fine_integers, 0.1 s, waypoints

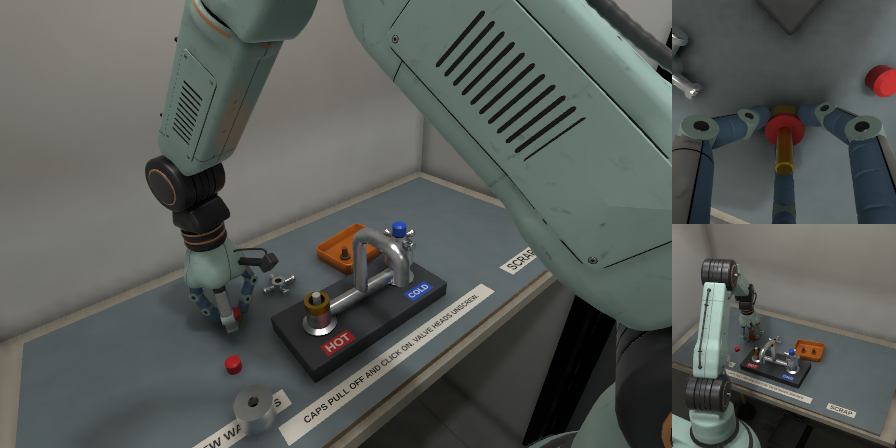R 471 175 36, 0 0 -100, -24 97 0, 28, tips 0 -22 146, 19 10 146, -19 11 146. Base. Camera -1 254 456, 72 -47 -51, -58 -81 -8
47089,17476,3625,-3864,31176,-20,2840,0,-2218,14618,1946,1038,14621,-1926,1136,14620,0,0,0

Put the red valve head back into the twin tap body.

47140,17480,4087,-3701,31186,-44,1340,0,134,13374,-901,-453,12727,868,-551,12729,-43,5,0
